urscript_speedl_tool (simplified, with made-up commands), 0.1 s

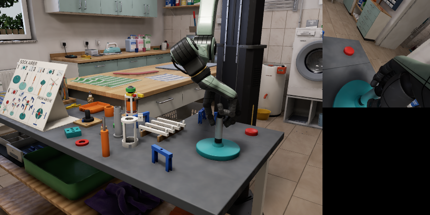R 195 291 819, 0 100 -1, 100 0 -3, 27, tips 19 33 149, 31 80 150, 8 79 150, -14 49 80. Base. Camera 402, 0 28 96, 100 0 0

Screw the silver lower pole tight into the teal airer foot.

speedl(in_tool([-0.002, 0.004, -0.004, -0.01, -0.01, -0.47]), a=5)
rq_move(215)
set_thumb([0.000, 0.000, 0.000])
set_index([0.004, -0.009, 0.000])
set_middle([0.000, 0.000, 0.000])
set_ring([0.000, 0.000, 0.000])
set_base([0.000, 0.000, 0.00])
